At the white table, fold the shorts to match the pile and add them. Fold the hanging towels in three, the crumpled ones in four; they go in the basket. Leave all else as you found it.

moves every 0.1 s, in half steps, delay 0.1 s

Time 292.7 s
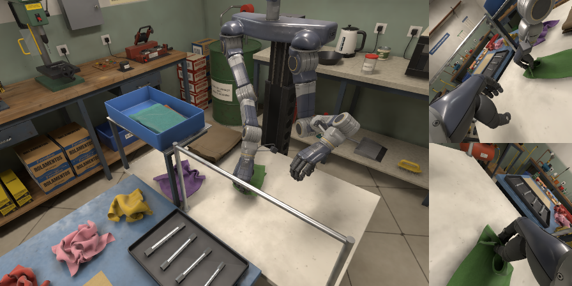C536 R520700439500600501463501407001t516538624i521554626m504556625r488545620l472550610e530638542 L570667425484597484593520529050t515486624i521421625m504420625r488420622l472418610e598663501

R500498503
hold
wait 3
Rt504535482i498478490m500491495r500502500l500502500
Rt502516492i500494496m500501498r499512502l499507501
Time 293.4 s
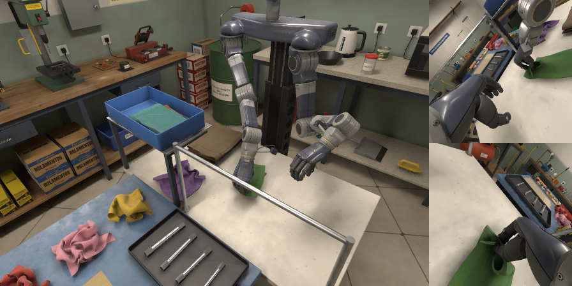C536 R520701439500600500463500407001t516538624i521554626m504556625r488545620l472550610e529638542 L570667425484597484593520529050t515486624i521421625m504420625r488420622l472418610e598663501

Rt500493499i500513500m500512500r499523503l498520501
Rt499483500i499516499m500514500r500518501l500518500
Rt500481502i499516499m500513501
Rt500487501i499508499m500506500r500507500l501507499
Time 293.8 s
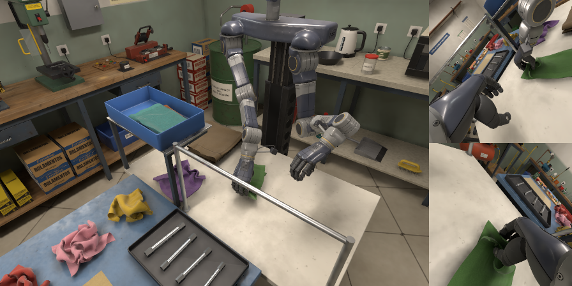C536 R520701439500600500463500407024t515529624i521567626m504568625r488566622l471568610e529638542 L570667425484597484593520529050t515486624i521421625m504420625r488420622l472418610e598663501

Rt500497500i500502500l501505499
hold
Rr500502500
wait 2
R499486504497500500500t500491500i500509500m500509500r500509500l500509500
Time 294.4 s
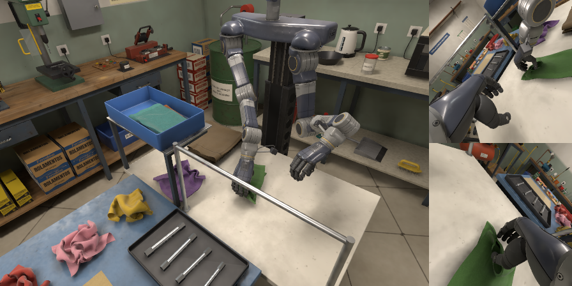C536 R520701439500600500463500407035t515522624i521572625m504572625r488572622l473574609e529638542 L570667425484597484593520529050t515486624i521421625m504420625r488420622l472418610e598663501

R499472504t500487500i500513500m500513500r500513500l500512500
R503460507496500502500
R501452508496500502500i500505500l500505500
R502452511494500501500m500501500
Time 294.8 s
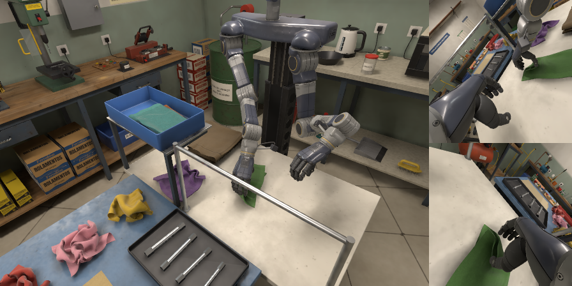C536 R520696439499600498463498407057t515511624i521583626m504583625r488583622l473585609e531640543 L570667425484597484593520529050t515486624i521421625m504420625r488420622l472418610e598663501

R499452514493500503500
R497456525495500504500
R494456533496500502500e518520526
R491458540494500501500
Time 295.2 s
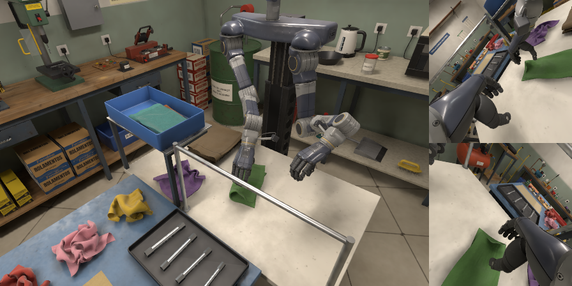C536 R520686442497600494463493407061t515509624i521584626m504584625r488585622l473587609e534644548 L570667425484597484593520529050t515486624i521421625m504420625r488420622l472418610e598663501

R488460548496500502500
R485464555496500502500
R484468560496500502500
R483474561496500502500
